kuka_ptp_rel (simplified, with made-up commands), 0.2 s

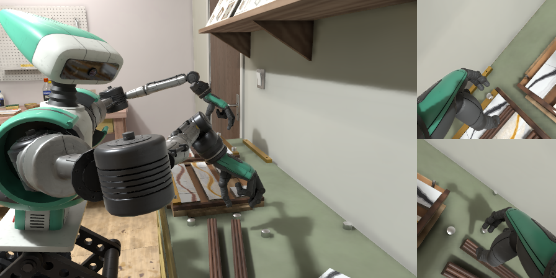R joints 115 58 -100 130 60 -82 83, 475 -155 102, 1 -1 -100, 99 -14 1, 41, tips 16 21 124, 23 77 125, 6 77 125, -10 40 65, -21 39 59. L joints 109 76 -85 91 95 -68 -4, 564 400 171, -1 1 -100, -95 32 1, 64, tips 15 -8 124, 24 -87 125, 6 -87 125, -10 -40 66, -21 -39 60. Torso joints 204. Base. Camera 242 -888 463, 20 95 -25, 98 -21 -2

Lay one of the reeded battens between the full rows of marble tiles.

R: PTP_REL {A1 -0.26, A2 9.85, A3 0.49, A4 3.87, A5 -0.26, A6 0.89, A7 -4.21}
R: GRIP(39.4)
R: SET_thumb({thumb_x 0.6, thumb_y 7.1, thumb_z -0.4})
R: SET_index({index_x -0.6, index_y -4.2, index_z -0.5})
R: SET_middle({middle_x 0.0, middle_y -2.4, middle_z -0.4})
R: SET_ring({ring_x -0.8, ring_y 0.0, ring_z -2.0})
R: SET_little({little_x 0.2, little_y -0.7, little_z -1.2})
L: GRIP(64.5)
